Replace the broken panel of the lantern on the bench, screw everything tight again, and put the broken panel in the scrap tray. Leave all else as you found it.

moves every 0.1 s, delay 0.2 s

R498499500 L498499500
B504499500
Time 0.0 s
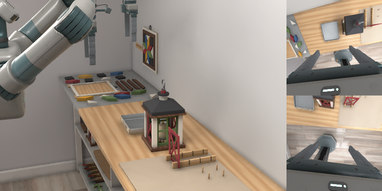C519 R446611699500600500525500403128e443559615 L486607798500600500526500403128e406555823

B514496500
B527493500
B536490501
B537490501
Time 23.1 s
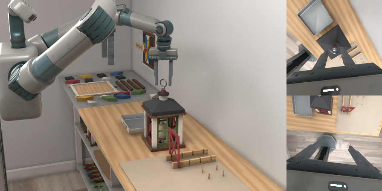C519 R464611699500600500526500403128e462559615 L525655754500600500592500461052e452579797

L498500501500572500500
L499499501500572500500e505514503
L498499501500572500500
L499499501500571500500e504513502
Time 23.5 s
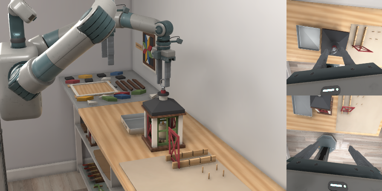C519 R464611699500600500526500403128e462559615 L525655754500600500524500403052e453584800

L498499501500571500500
L498500501500571500500e504512501
L498499501500572500500
L499499501500572500500
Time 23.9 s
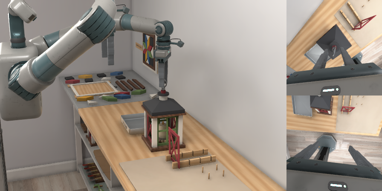C519 R464611699500600500526500403128e462559615 L525655754500600500454500411052e454587802

L498499501500572500500e504512500
L498499501500571500500
L498499501500571499500e503509501
L498500500500572500500
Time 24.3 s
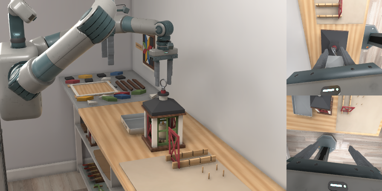C519 R464611699500600500526500403128e462559615 L525655754500600500403500474052e455591803

L499499500500572499500e503508499
L499499500500572500500
L499499501500571500500
L498499501500571500500e503510499
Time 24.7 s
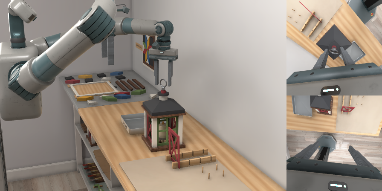C519 R464611699500600500526500403128e462559615 L525655754500600500416500554052e455593803

L498499501500572500500
L498499501500572500500e502506498
L498499501500567500500
L499499500500540500500
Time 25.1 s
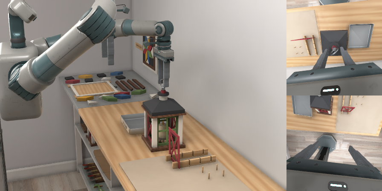C519 R464611699500600500526500403128e462559615 L525655754500600500482500598052e456596803

L498499500499508500460
L498499500499472500460e500498498
L498499501500448499460
L498499501500435499486
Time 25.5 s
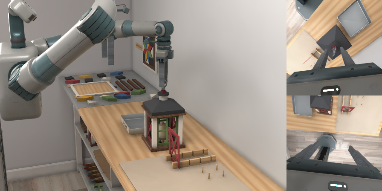C519 R464611699500600500526500403128e462559615 L525655754500600500523500597028e456597804

L498498501500430500500e500494496
L498498501500429500500
L498499501500428500500
L498499501500428500500e499493496
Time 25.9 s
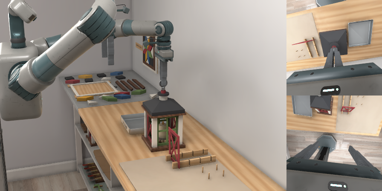C519 R464611699500600500526500403128e461559615 L525655754500600500453500588004e455594803

L498498501500428500500
L498498501500428500500
L498498501500428500500e500493494
L498498501500428500500
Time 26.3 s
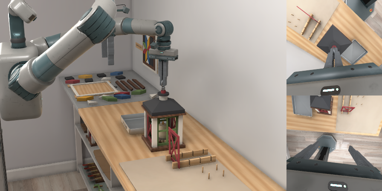C519 R464611699500600500526500403128e461559615 L525655754500600500403500524004e455592803

L498499501500428500500
L498499501500429500500e499492494
L498498501500429500500
L497498501500428500500
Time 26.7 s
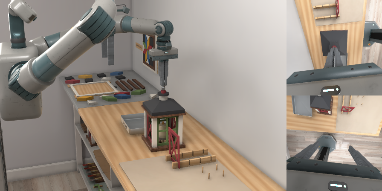C519 R464611699500600500526500403128e461559615 L525655754500600500417500445004e454589802

L497498501500428500500e499491492
L497499501500428500500
L497499501500428500500e499490491
L497499501500428500500
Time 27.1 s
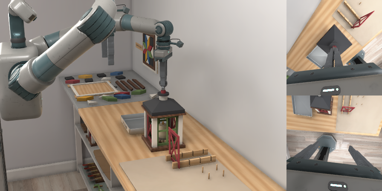C519 R465611699500600500526500403128e461559615 L526655754500600500484500401004e453585801

L497499501500428500500e499490490
L497499500500429500500
L497499500500429500500e498490489
L497499500500429500500
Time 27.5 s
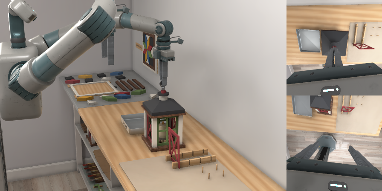C519 R464611699500600500526500403128e461559615 L525655754500600500562500422004e452581799

L498499500499428500500e498490488
L498499500499428500500
L498499500500428500500
L498499500500428500500e498491487
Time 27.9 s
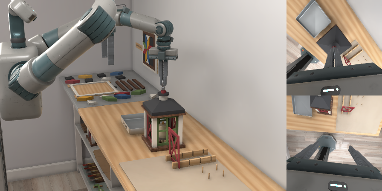C519 R464611699500600500526500403128e461559615 L525655755500600500600500493004e451577796

L498499500500432500500
L498499500500451500500
hold
hold
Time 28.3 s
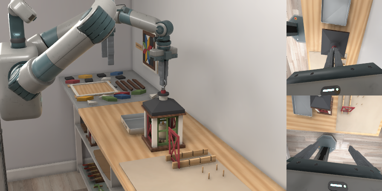C519 R464611699500600500526500403128e462559615 L525655754500600500574500567004e450573792

hold
hold
L498499500500508500540
L498499500500518500540e502505501
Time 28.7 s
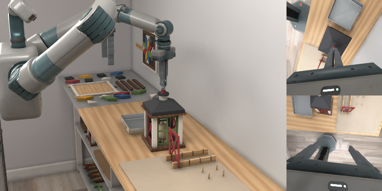C519 R464611699500600500526500403128e462559615 L525655754500600500564500577004e449573792

L498499501500537500540
L498499501500554500514e504511507
L499499501499565500500
L499499501499570500500e505516509
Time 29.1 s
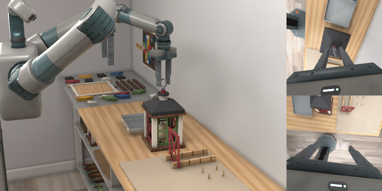C519 R464611698500600500526500403128e462559615 L525655754500600500586500551052e450574793

L499499502500571500500
L498499501500571500500
L498499501500571500500e506516506
L498499500500571500500
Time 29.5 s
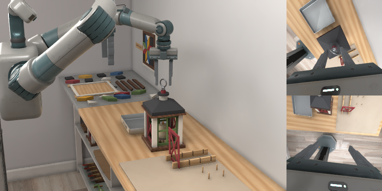C519 R464611699500600500526500403128e462559615 L525655754500600500593500462052e451579797

L498499501500571500500e505514504
L498499501500571500500
L498499501500571500500e504513503
L499499501500566500500
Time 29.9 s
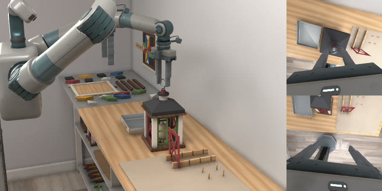C519 R464611699500600500526500403128e462559615 L525654754500600500545500411052e452583800

L498499501500541500500
L498499501500509500460
L498500501500473500460e500498496
L499499501500449500460
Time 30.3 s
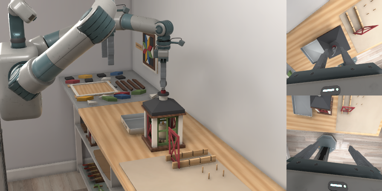C519 R464611699500600500526500403128e462559615 L525655754500600500492500400043e453585801

L499499500500435500487e498491492
L499499501500430500500
L498499501500429499500e498489491
L498499501500429499500
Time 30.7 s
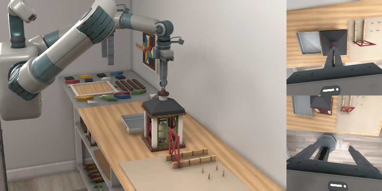C519 R464611699500600500526500403128e462559615 L525655754500600500554500416004e452582799

L498498501500429500500e497489489
L499498501500429500500
L499498501500429500500
L498498501500429500500e498489487
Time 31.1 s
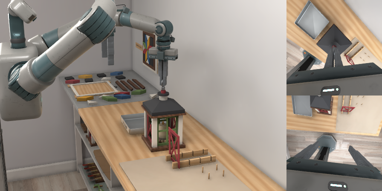C519 R464611699500600500526500403128e461559615 L525655754500600500598500482004e451578797

L498498501500429500500
L498498501500432500500
L498498502500451500500
hold
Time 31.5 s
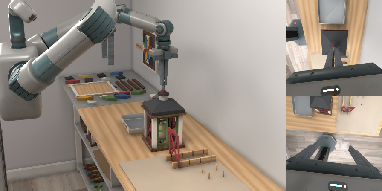C519 R464611699500600500526500403128e461559615 L525654754500600499580500559004e450574793

hold
hold
hold
L495490501501501500500
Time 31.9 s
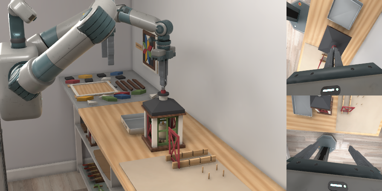C519 R464611699500600500526500403128e462559615 L526654754501600499565500576004e449573793

L492483500501503500500e497493496
L479482499500507501500e491485504
L466491497500511501500
L452506495500516500500
L443520494500519500500
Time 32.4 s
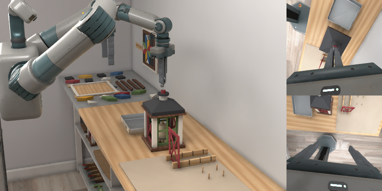C519 R464611699500600500526500403128e462559615 L522650754500600500568500573004e446567794

L440531494500521501500e485489526
L441537494499521501500e489495522
L444543494499521501500
L446546494499521501500
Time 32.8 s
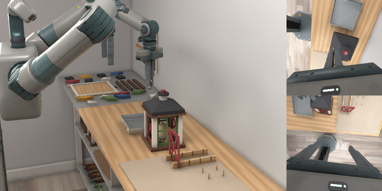C519 R464611699500600500526500403128e462559615 L504657752501600501582499557004e440562803

L449550495500521501500
L453553496500521501500
L457556496500521501500e513519501
L461559496500522501500e516522497
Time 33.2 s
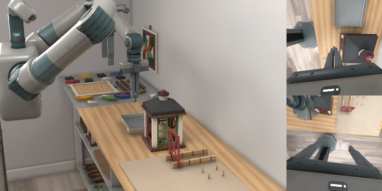C519 R464611699500600500526500403128e462559615 L487673750500600500594500535004e440564807

L466561496500522500500e519526493
L470564497500522500500e522532491
L476565498500521500500e524537489
L481565499499520500500
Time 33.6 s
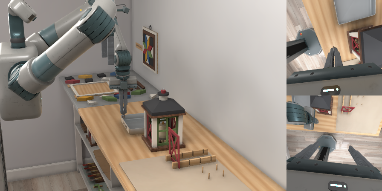C519 R464611699500600500526500403128e462559615 L475693749500600501599500511004e445572805

L488559500499518500500e522549499
L492550500499514500500e518554510
L496536500500509500500e513550514
L498525501e508539514
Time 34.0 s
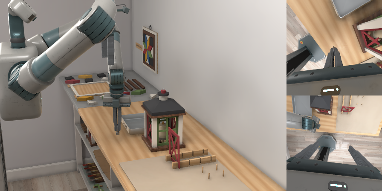C519 R464611699500600500526500403128e462559615 L469715748499600500599501488004e453587804

L499516501e504527512
R499499501500501500460 L499510500e503521508
R504502505500504500460 Le501514507
R510506511500507500460
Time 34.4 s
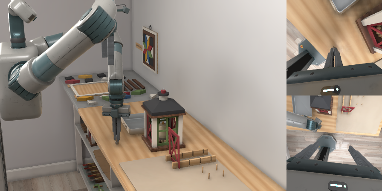C519 R464611699500600500526500403128e462559615 L469724748499600500598501482004e455598807

R519513520500513500460 L499500501
R526517527500517500460
R532520532500521499481e515500530
R534521533500522499500e515500532
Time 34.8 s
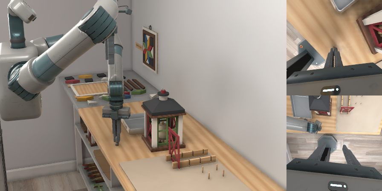C519 R469613702500600500516501401048e464560620 L469725748499600501598501482004e455599809

R534521534500523499500e514500534
R534522533500523499500e515504535
R534523534500523499500e515506536
R535523534500523499500e515507536
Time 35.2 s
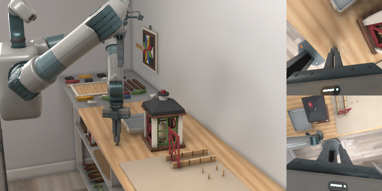C519 R482622715499600500487500401039e469560631 L469725748499600501598501482004e455599808

R535523533501523499500e515508537
R535523533501523499500e514509537
R534523533501523499500
R534523533500523499500
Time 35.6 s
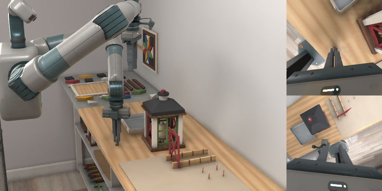C519 R492629725499600500464500407039e474562643 L469725748499600501598501482004e455599808

R534523533500523499500
R534523533500523499500
R534524533500523499500
R534524532501523499500e509517544
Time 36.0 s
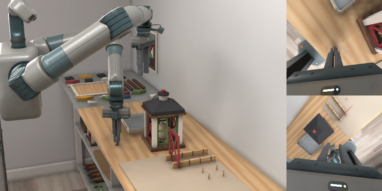C519 R504637735499600500441499419039e478566657 L469725748499600501598501482004e455599808

R534525532501523499500e508520545
R533526531501523499500
R529525528500521499500
R524524524500519499500
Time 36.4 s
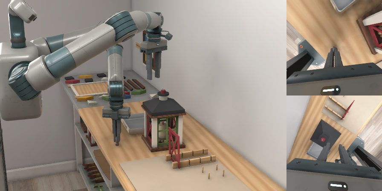C519 R516645746499600500421499438039e480572671 L469725748499600501598501482004e455599808

R517519516500514499500
R510513510500509499500
R504508504
R500504501
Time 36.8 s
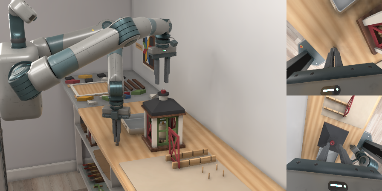C519 R524653754499600500410499456039e482578681 L469725748499600500598501482004e455599808

R499502500
hold
hold
hold
